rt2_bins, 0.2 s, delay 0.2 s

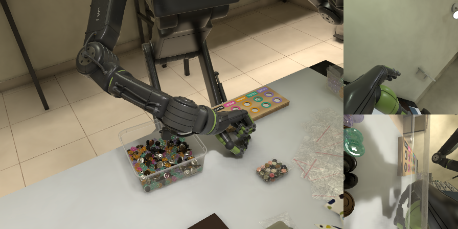R 534 -25 9, 46 52 -72, -75 66 0, 2, tips 18 34 106, 19 57 108, 6 45 66, -10 41 59, -22 40 53. L 544 132 389, 38 -92 -11, -91 -35 -22, 96, tips 15 12 123, 21 -106 124, 4 -106 125, -13 -107 122, -28 -104 102. Camera 1066 -311 602, -77 15 -62, 26 96 -9

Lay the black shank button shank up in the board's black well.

0 128 127 132 113 149 111 255 128 128 128 128 128 128 128 128 128 128 128 128 128 128 128 128 128 128 128 128 128 0 128 128 128 128 128 128 128 128 128 128 128 128 128 128 128
